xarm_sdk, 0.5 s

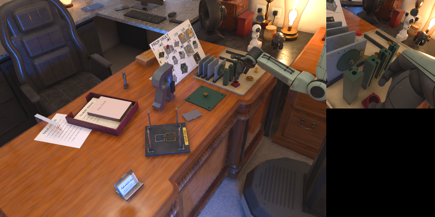R 459 -248 74, 29 2 -96, 4 -100 -1, 25, tips 20 25 148, 20 85 150, 8 52 88, -13 48 79. Base. Camera 272 1117 983, 35 -68 -65, -91 -40 -8
arm.set_servo_cartesian([459.0, -247.9, 73.8, -179.7, -17.0, 2.1])
arm.set_gripper_position(183)
arm.move_thumb(20.0, 24.9, 148.0)
arm.move_index(20.5, 85.2, 149.5)
arm.move_middle(7.9, 52.3, 88.4)
arm.move_ring(-13.4, 48.2, 78.5)
base.move(0.0, 0.0, 0.0)

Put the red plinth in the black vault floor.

arm.set_servo_cartesian([458.9, -246.7, 62.5, -179.9, -17.2, 2.2])
arm.set_gripper_position(218)
arm.move_thumb(19.1, 22.5, 148.8)
arm.move_index(20.0, 89.6, 150.1)
arm.move_middle(7.8, 52.5, 90.3)
arm.move_ring(-13.5, 48.3, 79.9)
